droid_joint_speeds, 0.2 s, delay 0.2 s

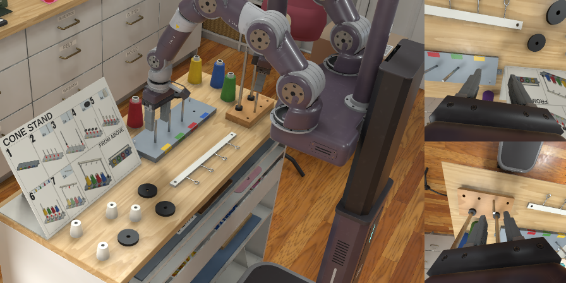R joints 6 42 5 137 -17 -9 -9, 344 -209 125, 9 3 -100, -34 94 0, 37. L joints 3 45 15 92 -1 27 -7, 487 209 132, 1 1 -100, 10 100 1, 60. Torso joints 875. Base. Camera -370 1495 1188, 37 -72 -59, -85 -51 9

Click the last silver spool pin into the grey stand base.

[0.00, 0.00, 0.00, 0.00, 0.00, 0.00, 0.00, 0.61, 0.00, 0.00, 0.00, 0.00, 0.00, 0.00, 0.00, 0.36, 0.000, 0.000, 0.000, 0.00]
